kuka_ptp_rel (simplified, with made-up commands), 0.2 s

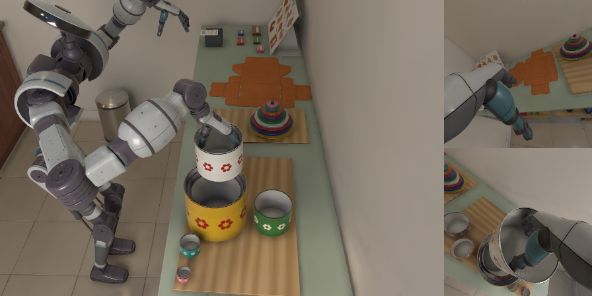R joints 117 64 -76 108 82 -90 40, 672 -333 367, -23 -4 -97, 97 5 -23, 106, tips 21 14 156, 31 150 140, 5 130 150. L joints 1 65 64 135 71 -109 37, 404 554 370, 0 0 -100, -92 -38 0, 119, tips 21 14 152, 30 -130 154, 6 -130 154. Torso joints 492. Base. Camera 796 -1473 1373, -6 75 -66, 100 6 -2

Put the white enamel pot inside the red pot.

R: PTP_REL {A1 -1.65, A2 2.59, A3 -2.21, A4 2.68, A5 -1.61, A6 3.39, A7 0.45}
R: GRIP(118.7)
R: SET_thumb({thumb_x 0.4, thumb_y -2.5, thumb_z -2.0})
L: PTP_REL {A1 0.04, A2 0.02, A3 0.07, A4 0.02, A5 0.06, A6 -0.05, A7 0.03}
